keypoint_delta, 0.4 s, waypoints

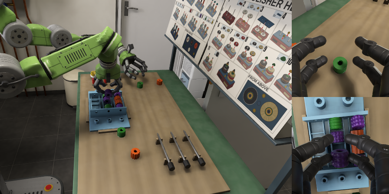R -116 459 755, -5 92 38, 99 -1 17, 15, tips 18 -17 145, 18 14 144, -18 20 146, -18 -22 146. L 13 494 984, 63 40 -66, -72 0 -69, 44, tips 18 30 147, 18 -30 147, -18 -30 147, -18 30 147. Base. Camera 582, 5 54 84, 100 -9 0

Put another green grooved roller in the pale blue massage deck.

R498520506496500495486501498t500500500i500500499m500494498r500507498 L500500500t500500500i500500500m500500500r500500500 B500500500
